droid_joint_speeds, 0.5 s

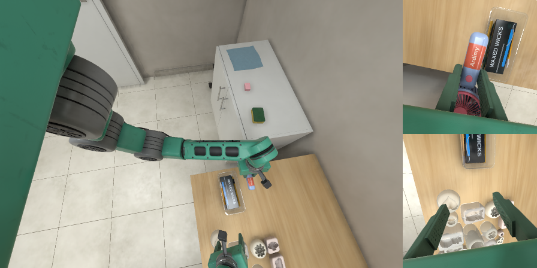R joints -12 -52 33 123 153 104 56, 290 -149 161, 28 16 -95, 93 22 31, 80. L joints -13 -21 47 78 153 118 -116, 431 79 147, 8 -26 -96, -100 2 -9, 28. Torso joints 369. Base. Camera 208 55 816, 5 36 -93, 99 -14 0

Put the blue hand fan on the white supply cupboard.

[0.00, 0.00, 0.00, 0.00, 0.00, 0.00, 0.00, 0.23, 0.16, 0.19, 0.01, -0.18, -0.02, 0.07, -0.19, 1.00, 0.000, 0.000, 0.000, 0.000]
